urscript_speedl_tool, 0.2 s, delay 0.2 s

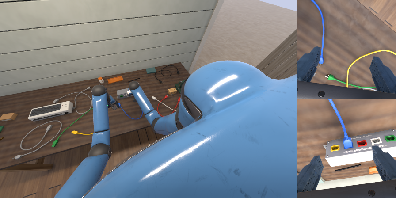R -128 732 564, -12 90 42, -96 0 -28, 94. L -275 659 348, 0 100 0, -76 0 -65, 94. Camera 887, 0 83 56, 100 0 0

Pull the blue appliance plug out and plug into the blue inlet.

speedl(in_tool([0.000, 0.000, 0.000, 0.00, 0.00, 0.00]), a=5) # right
rq_move(0) # right
speedl(in_tool([0.000, 0.000, 0.000, 0.00, 0.00, 0.00]), a=5) # left
rq_move(0) # left
